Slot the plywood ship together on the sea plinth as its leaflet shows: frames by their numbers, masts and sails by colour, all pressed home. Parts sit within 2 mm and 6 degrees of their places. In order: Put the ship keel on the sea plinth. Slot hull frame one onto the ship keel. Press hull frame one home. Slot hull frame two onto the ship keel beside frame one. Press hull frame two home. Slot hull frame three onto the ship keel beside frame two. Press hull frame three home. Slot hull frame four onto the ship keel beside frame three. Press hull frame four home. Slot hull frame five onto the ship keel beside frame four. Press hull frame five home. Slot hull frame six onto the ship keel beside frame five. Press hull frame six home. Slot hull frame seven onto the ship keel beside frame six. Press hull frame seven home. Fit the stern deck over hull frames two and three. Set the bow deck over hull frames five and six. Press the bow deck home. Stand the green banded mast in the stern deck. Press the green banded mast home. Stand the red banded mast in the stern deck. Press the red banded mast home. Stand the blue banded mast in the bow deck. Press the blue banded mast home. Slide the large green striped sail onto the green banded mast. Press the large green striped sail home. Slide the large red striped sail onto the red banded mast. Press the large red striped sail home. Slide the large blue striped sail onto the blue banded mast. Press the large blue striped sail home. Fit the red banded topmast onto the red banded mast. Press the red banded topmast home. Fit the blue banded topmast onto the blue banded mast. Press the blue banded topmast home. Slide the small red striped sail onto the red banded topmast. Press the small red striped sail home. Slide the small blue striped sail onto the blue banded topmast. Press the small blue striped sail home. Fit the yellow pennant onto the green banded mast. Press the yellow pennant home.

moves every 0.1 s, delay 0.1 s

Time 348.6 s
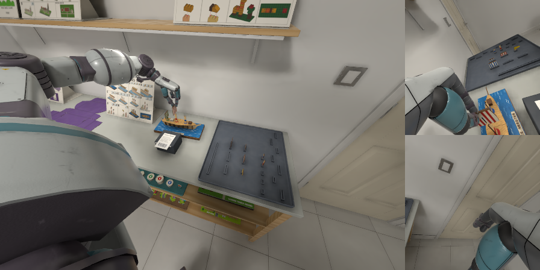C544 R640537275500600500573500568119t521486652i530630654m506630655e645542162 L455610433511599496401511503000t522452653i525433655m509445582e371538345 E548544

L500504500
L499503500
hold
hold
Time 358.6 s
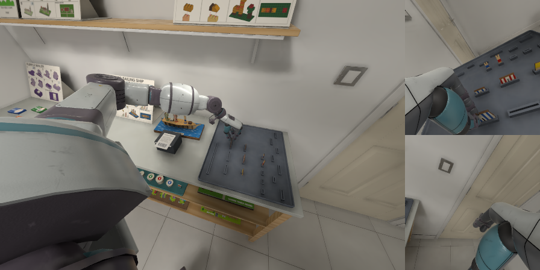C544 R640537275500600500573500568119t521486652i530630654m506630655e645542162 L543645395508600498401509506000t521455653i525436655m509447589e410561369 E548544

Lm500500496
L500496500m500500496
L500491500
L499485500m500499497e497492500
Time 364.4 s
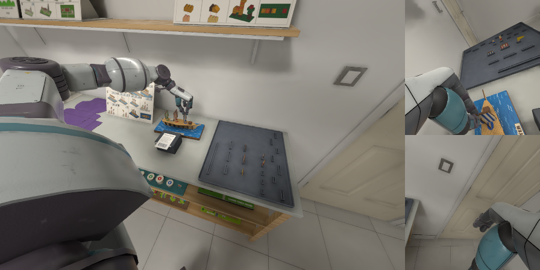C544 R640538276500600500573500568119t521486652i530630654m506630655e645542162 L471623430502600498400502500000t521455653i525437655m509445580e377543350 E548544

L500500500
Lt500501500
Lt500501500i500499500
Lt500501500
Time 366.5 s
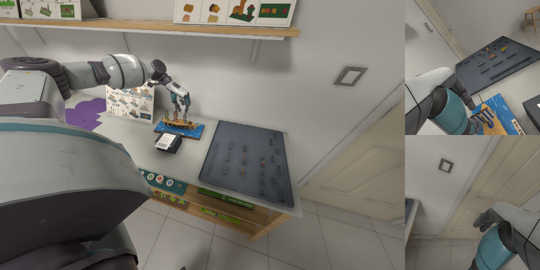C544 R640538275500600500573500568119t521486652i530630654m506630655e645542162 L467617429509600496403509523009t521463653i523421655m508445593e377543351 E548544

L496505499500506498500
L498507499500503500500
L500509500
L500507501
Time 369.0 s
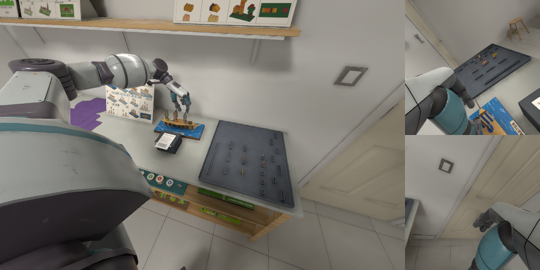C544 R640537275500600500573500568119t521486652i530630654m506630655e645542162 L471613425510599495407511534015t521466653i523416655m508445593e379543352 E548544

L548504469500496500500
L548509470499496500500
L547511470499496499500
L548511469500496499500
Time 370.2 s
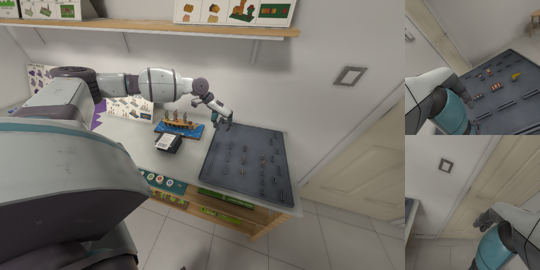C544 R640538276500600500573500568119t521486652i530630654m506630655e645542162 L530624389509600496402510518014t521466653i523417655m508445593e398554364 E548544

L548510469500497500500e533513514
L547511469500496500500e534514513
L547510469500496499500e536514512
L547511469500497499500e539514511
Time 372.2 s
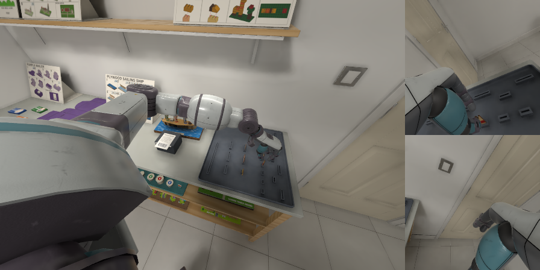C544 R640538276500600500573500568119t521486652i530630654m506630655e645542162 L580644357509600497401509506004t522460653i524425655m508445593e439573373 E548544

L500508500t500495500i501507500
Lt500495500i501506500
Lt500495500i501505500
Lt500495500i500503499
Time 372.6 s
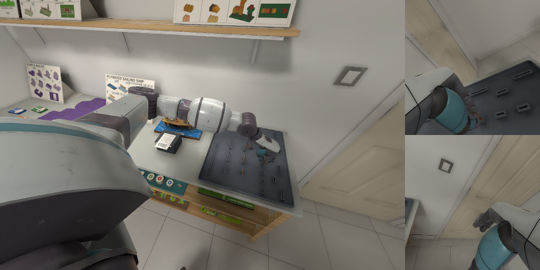C544 R640538276500600500573500568119t521486652i530630654m506630655e645542162 L580647357509600497401509506000t522454654i525433656m508445593e439574373 E548544

Lt500497499i500505499
Lt501494498i501508498m501501497
Lm501501496
Li501508498m500500496
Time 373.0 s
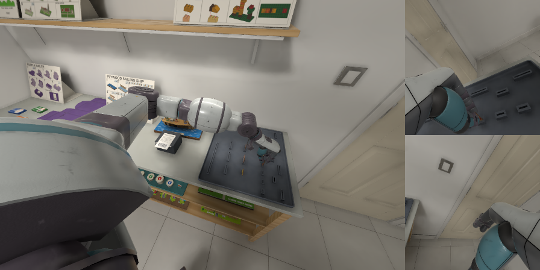C544 R640538276500600500573500568119t521486652i530630654m506630655e645542162 L580647357509600497401509506000t521453654i525434655m509446591e439574373 E548544

Lt501493498m500500496
Lm500500496
L500500500
L500496500m500500496
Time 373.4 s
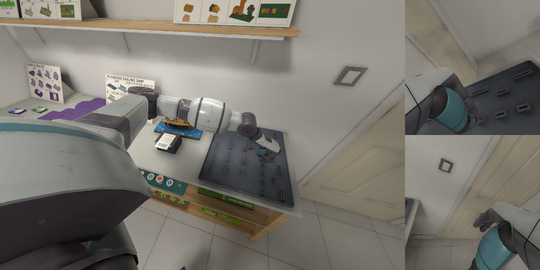C544 R640538276500600500573500568119t521486652i530630654m506630655e645542162 L580647357509600497401509506000t521454654i525436655m509446586e439574373 E548544

L500491500
L500486501
L499483501500499500500m500499498
L494476504500498500500
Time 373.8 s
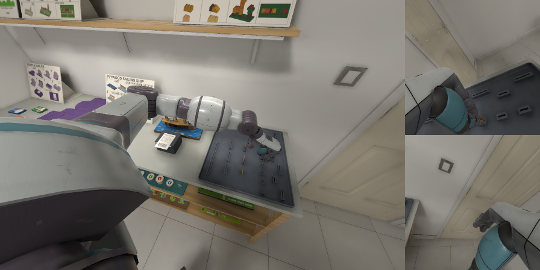C544 R640538276500600500573500568119t521486652i530630654m506630655e645542162 L580643357509600498401509506000t521454654i525436655m509446582e438572374 E548544

L487469507500496500500e485483502
L478469514500491501500e475480501
L470473518500486501500
L462479523500483500500
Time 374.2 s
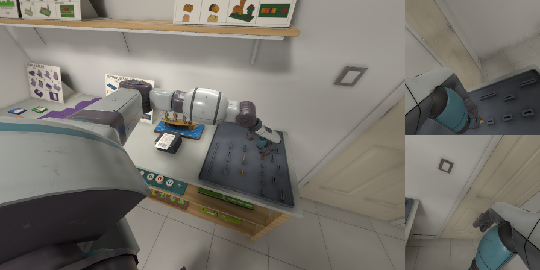C544 R640538275500600500573500568119t521486652i530630654m506630655e645542162 L573631361509600499400508496000t521454654i525436655m509445581e428565373 E548544

L457483526500482500500
L453488528500482500500
L453489529500483500500
L452491528500483501500
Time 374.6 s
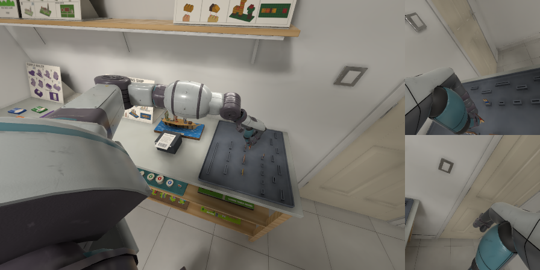C544 R640537275500600500573500568119t521486652i530630654m506630655e645542162 L555624372509600501405509471000t521454654i525436655m509445581e409560368 E548544

L453491528500483501500e459478485
L452491529500483501500
L453490530500483501500
L452491529500483501500
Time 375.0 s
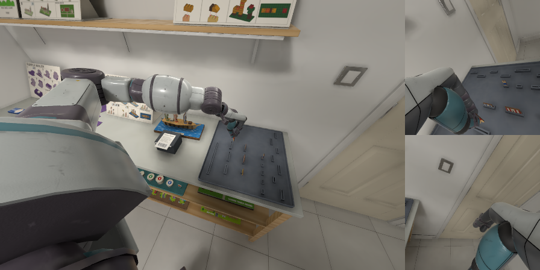C544 R640537275500600500573500568119t521486652i530630654m506630655e645542162 L535620383509600503415509449000t521454654i525436655m509445581e392551361 E548544

L452491528500483500500
L452490529500482500500i501505499
L453490529500482501500
L453491529501483501500
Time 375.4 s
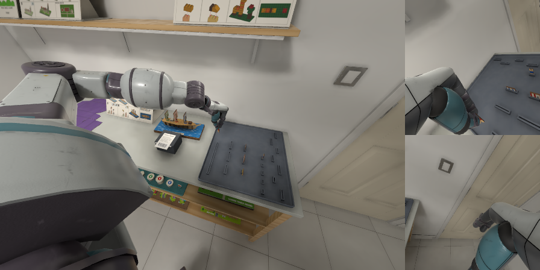C544 R640537275500600500573500568119t521486652i530630654m506630655e645542162 L515616395508600504430509429000t521453654i525435655m509445581e379544352 E548544

L453491529501483501500
L453491529500483501500
L453490529500483501500
L452491529500483501500e480489481
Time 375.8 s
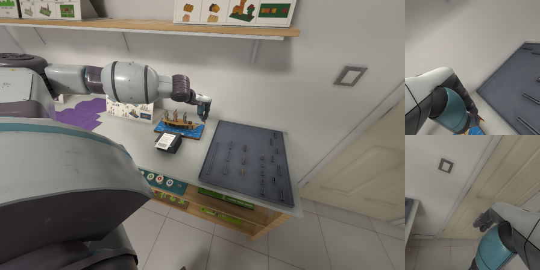C544 R640537275500600500573500568119t521486652i530630654m506630655e645542162 L496612407506600506449509414000t521453654i525434655m509445581e370537344 E548544

L452491529501482501500
L453490529501482500500
L453491529501482501500
L455491528500482501500
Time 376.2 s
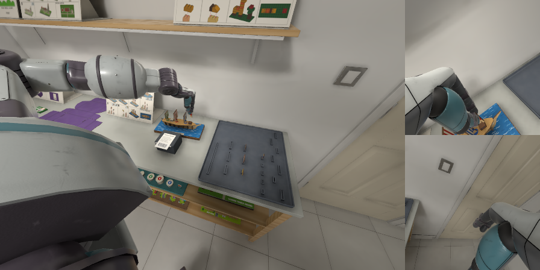C544 R640537275500600500573500568119t521486652i530630654m506630655e645542162 L475608418505600508472509404000t521453654i525434655m509445581e364533337 E548544

L458493526500482501500
L464495523501485500500
L470499519501488500500e496500495
L479504513500493501500
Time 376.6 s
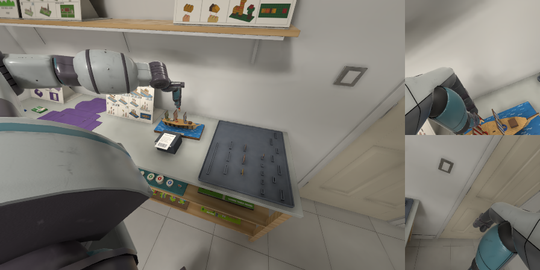C544 R640538276500600500573500568119t521486652i530630654m506630655e645542162 L459606428503600509495509401000t521453654i525434655m509445581e361531334 E548544

L487508508500497501500
L494507504
hold
hold
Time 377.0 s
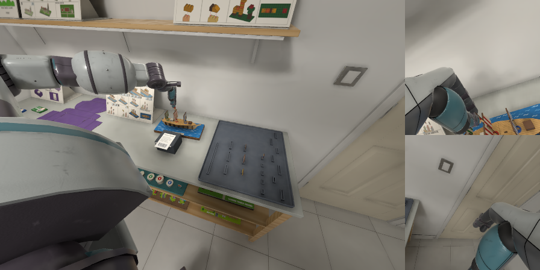C544 R640537275500600500573500568119t521486652i530630654m506630655e645542162 L454608431502600509500509400000t521453654i525434655m509445581e361531333 E548544

hold
hold
L499501499499500500500
L499503499498500499500
L499503499
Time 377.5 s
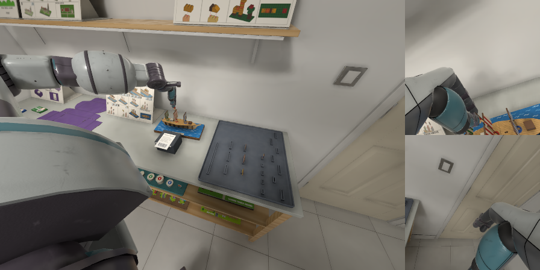C544 R640537275500600500573500568119t521486652i530630654m506630655e645542162 L453608431502600508500508400000t521453654i525434655m509445581e361531333 E548544

L500503499
L500502500499501500500
L500502501
L499502501500500500500
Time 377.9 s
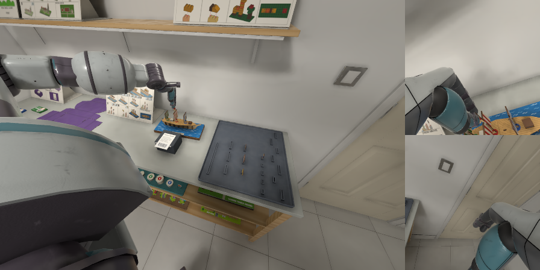C544 R640537275500600500573500568119t521486652i530630654m506630655e645542162 L453609431502600507499507400000t521453654i525434655m509445581e361531333 E548544

L499503501
L500503500
L501503499
hold
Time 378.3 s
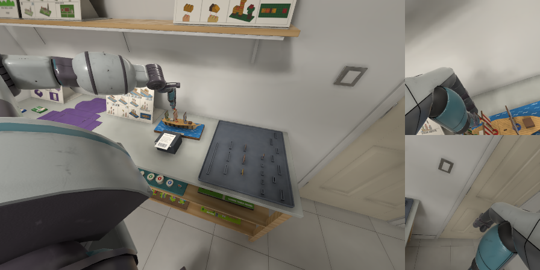C544 R640537275500600500573500568119t521486652i530630654m506630655e645542162 L453611431503600507499507400000t521453654i525434655m509445581e361531334 E548544

L500501500
hold
hold
L500502500
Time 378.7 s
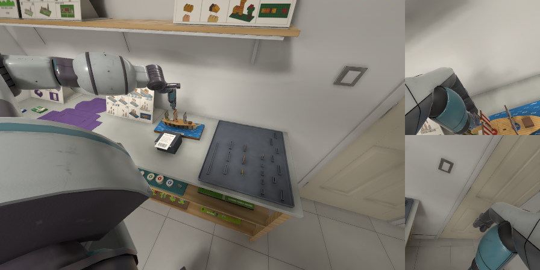C544 R640537275500600500573500568119t521486652i530630654m506630655e645542162 L453611431503600507499507400000t521453654i525434655m509445581e361531334 E548544

L500504500
L500506500
L500506500
L500504500
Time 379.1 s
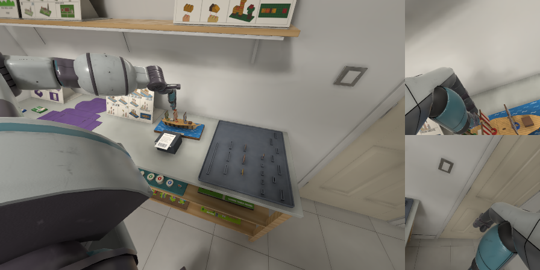C544 R640537275500600500573500568119t521486652i530630654m506630655e645542162 L453613431502600507499507400000t521453654i525434655m509445581e361531334 E548544

L500502500
hold
hold
Lt502494498i501505498
L500501500t500498500i500502500
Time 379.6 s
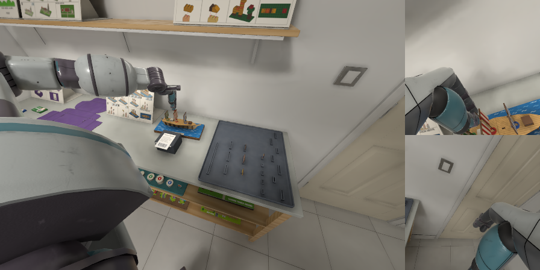C544 R640537276500600500573500568119t521486652i530630654m506630655e645542162 L453613431502600507499507400000t521453653i525434655m509445581e361531334 E548544

Lt500501500i499500500
L500500500i500499500
Lt500501500
Lt500501500i500499500
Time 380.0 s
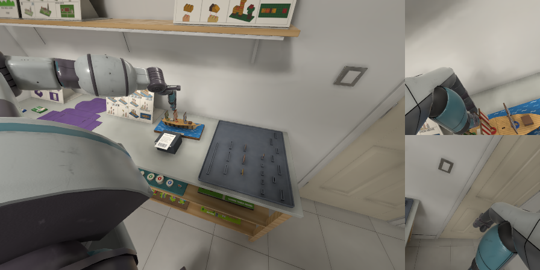C544 R640537275500600500573500568119t521486652i530630654m506630655e645542162 L453613431502600507499507400000t521454654i525433656m509445581e361531334 E548544

Lt500503500i499497500
Lt500506500i499492500m500501503
Lt500509500i499490500m500501507
Lm500500504
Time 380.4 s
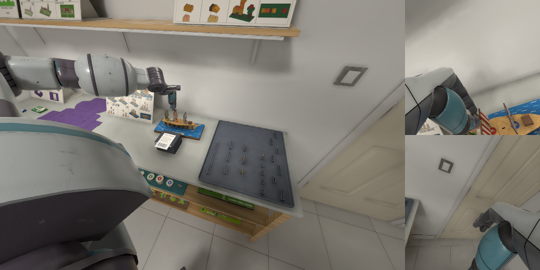C544 R640537275500600500573500568119t521486652i530630654m506630655e645542162 L453613431502600507499507400002t521459654i524428655m509445583e361531334 E548544

Lt500503500i499496500m500500503
Lm500500503
hold
Lm500500503
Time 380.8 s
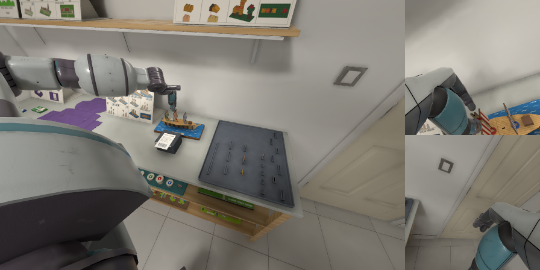C544 R640537275500600500573500568119t521486652i530630654m506630655e645542162 L453613431502600507499507400009t521463654i523422655m509446588e361531334 E548544

Lm500500503
hold
Lm500500502
hold
L500498500
L500492500
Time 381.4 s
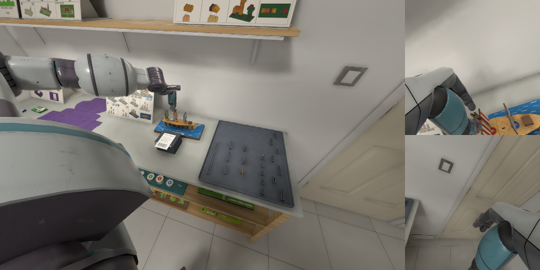C544 R640537275500600500573500568119t521486652i530630654m506630655e645542162 L453613431502600507499507400009t521463654i523422655m509446593e361531334 E548544

L500485500500501500500
L499484498501504500500
L498487495502508500500
L498493492502512500500
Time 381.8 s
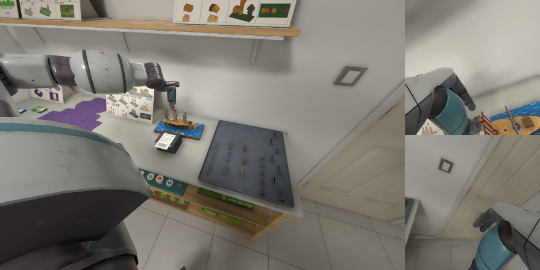C544 R640537275500600500573500568119t521486652i530630654m506630655e645542162 L453607430503600508493508401009t521463654i523422655m509446593e359529331 E548544

L497497491502515499500e489494484
L497500491502514499500
L497501492502512499500
L498503495502509499500
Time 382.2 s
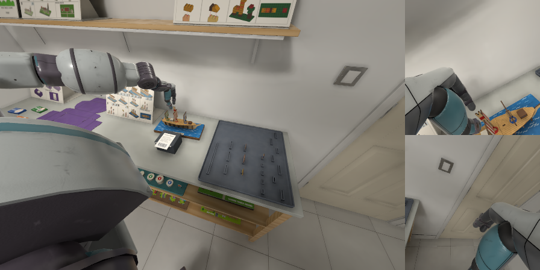C544 R640537275500600500573500568119t521486652i530630654m506630655e645542162 L452607427505599511475512404009t521463654i523422655m509446593e356527326 E548544

L499506497501506499500
L500508499
L500508500
L500506500
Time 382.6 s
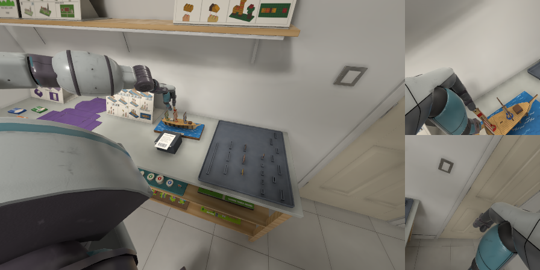C544 R640537275500600500573500568119t521486652i530630654m506630655e645542162 L452609426506599511470513406009t521463654i523422655m509446593e355526325 E548544

hold
Li500499499
hold
hold
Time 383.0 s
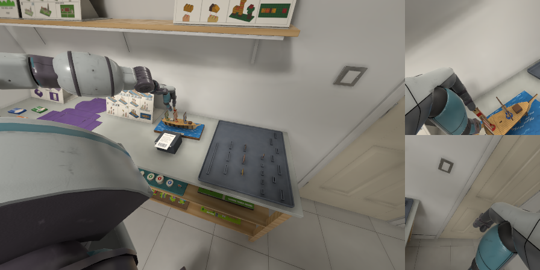C544 R640537275500600500573500568119t521486652i530630654m506630655e645542162 L452609426506599512470513406009t521463654i523422654m509446593e355526325 E548544

L499502501500503501500
L499503501500506500500
L499504500500505500500i500499501
L499506500
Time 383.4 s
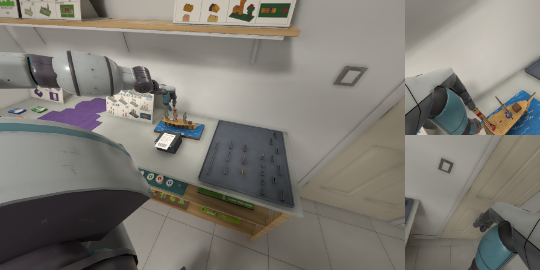C544 R640537275500600500573500568119t521486652i530630654m506630655e645542162 L452610426507599512465513407009t521463654i523422654m509446593e355526325 E548544

L499509500
L500511501
hold
hold
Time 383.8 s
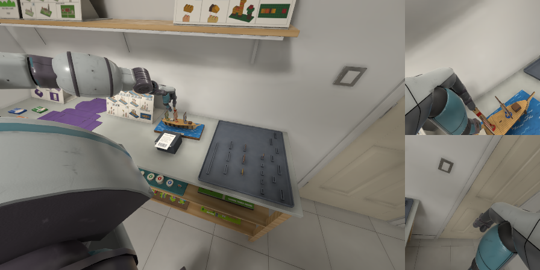C544 R640537276500600500573500568119t521486652i530630654m506630655e645542163 L452610427507599513464515408009t521463654i523421655m509446593e355526325 E548544

hold
L499501501t500503500i499496501
L501492500498501501500i499495501
L512485496498503501500i499495500
L525481489499505500500i500498500e503503505
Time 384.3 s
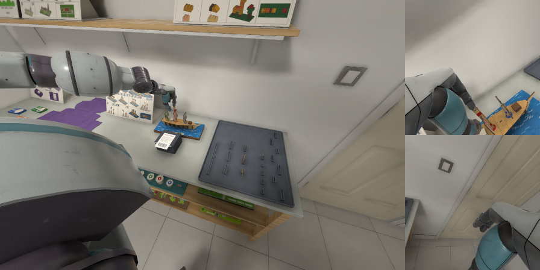C544 R640537275500600500573500568119t521486652i530630654m506630655e645542162 L452608426507599512463513408014t521466654i523417655m509446593e355524324 E548544

L538489482500510500500i500501500e507507511
L546500480500515501500i500501500e509510516
L550510479499516501500
L551513479499515500500
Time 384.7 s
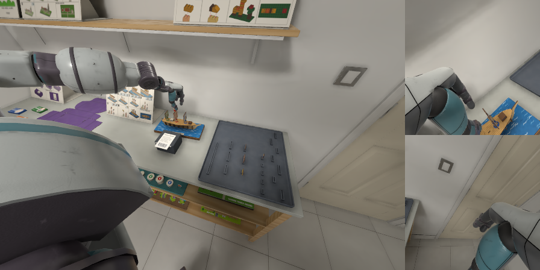C544 R640538276500600500573500568119t521486652i530630654m506630655e645542162 L468605419507599510449513415014t521466654i523417655m509446593e359529331 E548544

L550515478499514500500
L550513477500514500500
L550513477500514500500
L551514478500514500500
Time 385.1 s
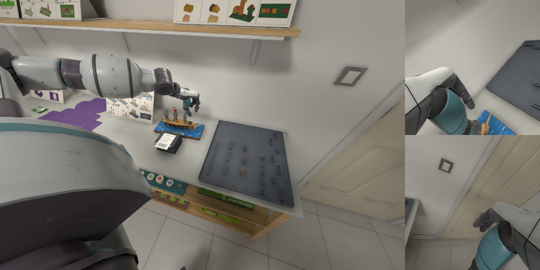C544 R640538276500600500573500568119t521486652i530630654m506630655e645542162 L490611410508599508433512427014t521466654i523417655m509446593e367535341 E548544

L551514478500514500500
L551514478499513500500
L550514478499513499500
L550514478500514499500
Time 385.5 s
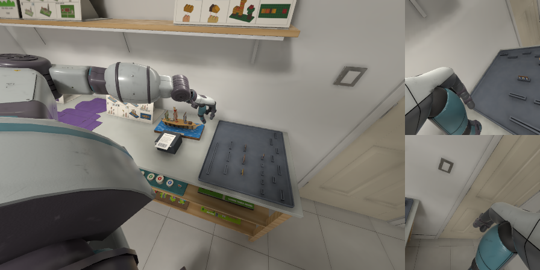C544 R640538276500600500573500568119t521486652i530630654m506630655e645542162 L511617401509599506420511441014t521466654i523417655m509446593e379544352 E548544

L550514478500514500500
L551514477500514500500e539522524
L551514478499513500500e539522522
L551513478500513500500e540522520
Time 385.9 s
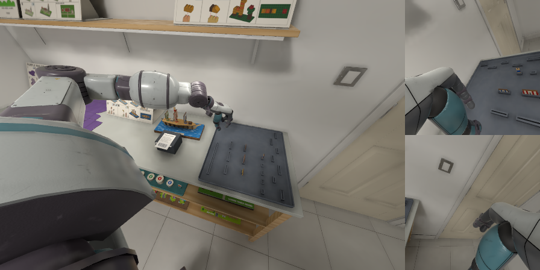C544 R640537275500600500573500568119t521486652i530630654m506630655e645542162 L532623392510599504410510459014t521466654i523417655m509446593e394553362 E548544

L550514477499514500500e544521519
L550514478500514500500
L551513478500514500500
L551514478500514500500
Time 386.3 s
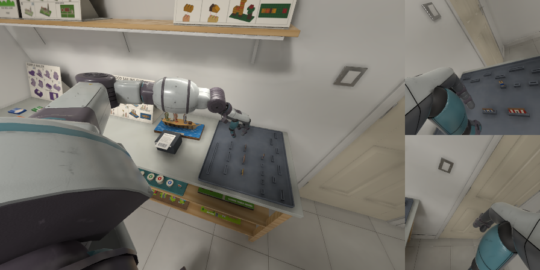C544 R640537275500600500573500568119t521486652i530630654m506630655e645542162 L553628383509600501403509477014t521466654i523417655m509446593e412562369 E548544

L551514478499514499500
L549514478499514499500
L544513480500513500500e546513507
L537511484500512500500
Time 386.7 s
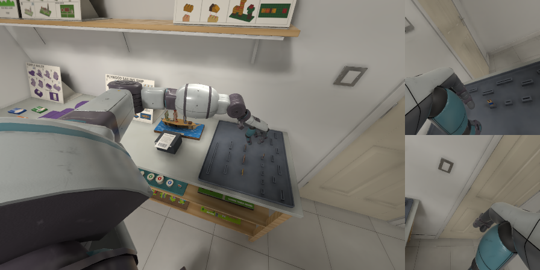C544 R640537275500600500573500568119t521486652i530630654m506630655e645542162 L574634375509600498400509497014t521466654i523417655m509446593e432570373 E548544

L527509489
L517509492
L508506496
hold
